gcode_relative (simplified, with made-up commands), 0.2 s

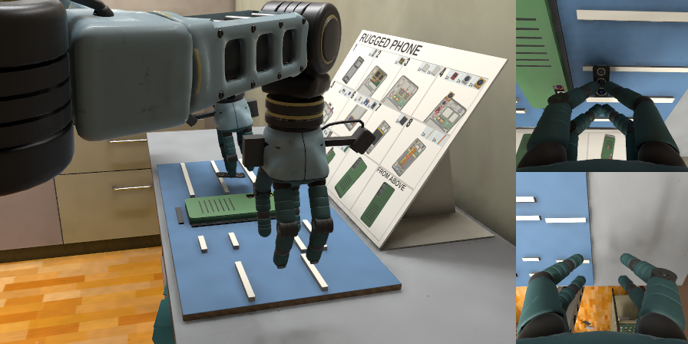R 419 -290 116, 0 0 -100, 0 -100 0, 49, tips 18 -33 131, 19 33 131, -19 33 132, -19 -33 131. L 448 102 57, 15 1 -99, -2 100 1, 4, tips 19 9 131, 19 -11 132, -19 -5 130, -19 6 130. Base. Camera 263 -749 384, 23 90 -36, 97 -24 2

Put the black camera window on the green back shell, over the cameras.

T1 G91 G1 X0.0 Y-0.4 Z-0.1 A0.0 B0.0 C0.0 S49.4
T2 G91 G1 X16.7 Y-31.7 Z-0.1 A0.1 B-2.4 C-0.2 S0.0
